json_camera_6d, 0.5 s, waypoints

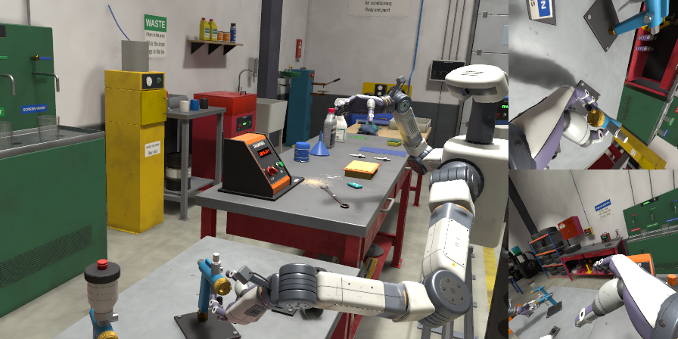R 340 -188 1632, -48 58 -66, -87 -43 26, 96, tips 15 -12 123, 21 106 124, 4 106 125, -13 107 122, -28 104 102. L -66 258 1052, -45 -24 86, 45 -89 -1, 45, tips 15 -17 124, 23 -77 125, 6 -77 126, -10 -40 66, -21 -39 59. Base. Camera 654, 5 -97 -24
{"right": {"position": [0.340, -0.188, 1.632], "rotation": [0.137, -0.696, -0.705, -0.866, -0.429, 0.255], "gripper": 0.096, "thumb": [0.015, -0.012, 0.123], "index": [0.021, 0.106, 0.124], "middle": [0.004, 0.106, 0.125], "ring": [-0.013, 0.107, 0.122], "little": [-0.028, 0.104, 0.102]}, "left": {"position": [-0.066, 0.258, 1.052], "rotation": [-0.771, -0.384, -0.508, 0.450, -0.893, -0.008], "gripper": 0.045, "thumb": [0.015, -0.017, 0.124], "index": [0.023, -0.077, 0.125], "middle": [0.006, -0.077, 0.126], "ring": [-0.010, -0.040, 0.066], "little": [-0.021, -0.039, 0.059]}, "base": [0.000, 0.000, 0.000]}

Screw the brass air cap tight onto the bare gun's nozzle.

{"right": {"position": [0.339, -0.188, 1.633], "rotation": [0.137, -0.696, -0.705, -0.867, -0.429, 0.255], "gripper": 0.096, "thumb": [0.015, -0.012, 0.123], "index": [0.021, 0.106, 0.124], "middle": [0.004, 0.106, 0.125], "ring": [-0.013, 0.107, 0.122], "little": [-0.028, 0.104, 0.102]}, "left": {"position": [-0.067, 0.258, 1.051], "rotation": [-0.871, 0.321, -0.372, -0.187, -0.916, -0.354], "gripper": 0.029, "thumb": [0.015, -0.026, 0.123], "index": [0.023, -0.070, 0.125], "middle": [0.006, -0.069, 0.125], "ring": [-0.010, -0.041, 0.065], "little": [-0.021, -0.039, 0.059]}, "base": [0.000, 0.000, 0.000]}
